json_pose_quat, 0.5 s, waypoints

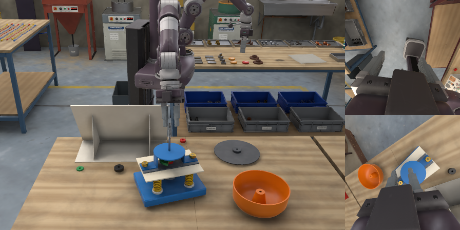R 194 -694 313, 14 -39 -91, -98 4 -17, 32. L 399 301 333, 0 0 -100, 0 -100 0, 94. Base. Camera 443 -1801 914, -19 87 -45, 97 22 2
{"right": {"position": [0.194, -0.694, 0.313], "rotation": [0.082, 0.663, -0.718, 0.197], "gripper": 0.032}, "left": {"position": [0.399, 0.301, 0.333], "rotation": [0.001, -1.000, 0.000, 0.001], "gripper": 0.094}, "base": [0.000, 0.000, 0.000]}

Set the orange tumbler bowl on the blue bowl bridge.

{"right": {"position": [0.289, -0.662, 0.283], "rotation": [0.049, 0.832, -0.530, 0.159]}, "left": {"rotation": [0.000, -1.000, 0.000, 0.001]}, "base": [0.000, 0.000, 0.001]}
